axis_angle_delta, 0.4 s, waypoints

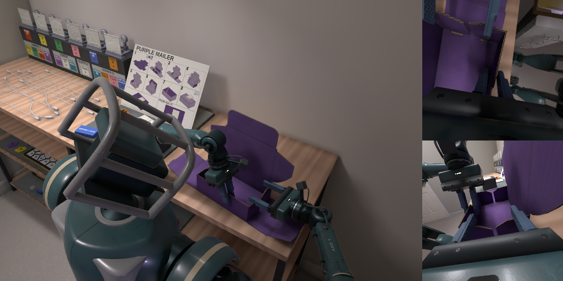R 472 -106 943, 2 99 -11, 100 -2 1, 76. L 404 -30 920, -3 -35 -94, -100 1 2, 20. Base. Camera -213 -426 1726, 62 48 -61, 62 -78 2

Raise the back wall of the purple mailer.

right position: -0.2 0.0 -0.5; rotation: -0.91 0.22 0.35 0.7
left position: 0.0 0.4 1.1; rotation: 0.14 -0.59 0.79 0.8; gripper: 2.4
base: 0.0 0.0 0.0
